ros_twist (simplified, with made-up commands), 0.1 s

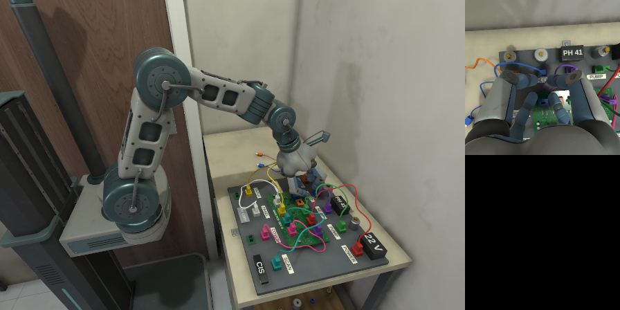R 609 -91 68, 41 -3 -91, -69 -67 -29, 37, tips 0 -26 158, 25 0 157, 0 30 159, -28 0 158. Base. Camera 295 -598 562, 14 82 -56, 98 -20 -5

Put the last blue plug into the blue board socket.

twist: {linear: {x: -0.041, y: 0.013, z: 0.171}, angular: {x: -0.09, y: -0.09, z: 0.40}}
gripper: {position: 0.032}
thumb: {thumb_x: 0.000, thumb_y: 0.000, thumb_z: 0.000}
index: {index_x: 0.000, index_y: 0.000, index_z: 0.000}
middle: {middle_x: 0.000, middle_y: -0.012, middle_z: 0.001}
ring: {ring_x: 0.000, ring_y: 0.000, ring_z: 0.000}
cmd_vel: {linear: {x: 0.000, y: 0.000}, angular: {z: 0.00}}
